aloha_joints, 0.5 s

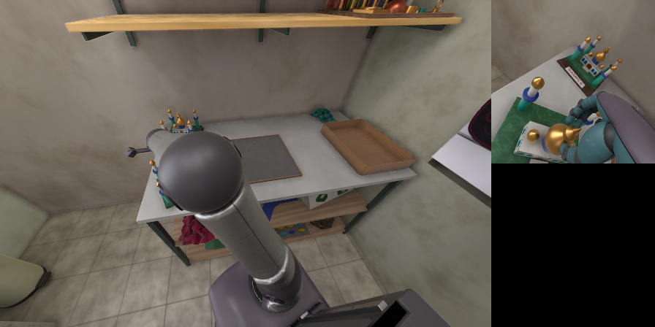R joints -44 23 -31 95 -9 31 35, 593 151 965, 2 1 -100, 99 -16 2, 30, tips 15 24 124, 24 69 125, 6 69 125, -10 40 66, -21 39 59. Torso joints 577. Base. Camera 13 116 1466, 62 -34 -71, -47 -88 0
[-0.770, 0.405, -0.538, 1.651, -0.162, 0.542, 0.604, 0.31, 0.015, 0.024, 0.124, 0.024, 0.069, 0.125, 0.006, 0.069, 0.125, -0.010, 0.040, 0.066, -0.021, 0.039, 0.059, 0.577, 0.000, 0.000, 0.000]

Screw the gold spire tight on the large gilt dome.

[0.047, 0.405, 0.235, 1.596, 0.445, 0.606, -0.833, 0.31, 0.015, 0.024, 0.124, 0.023, 0.070, 0.125, 0.006, 0.069, 0.125, -0.010, 0.040, 0.066, -0.021, 0.039, 0.059, 0.577, 0.000, 0.000, 0.000]
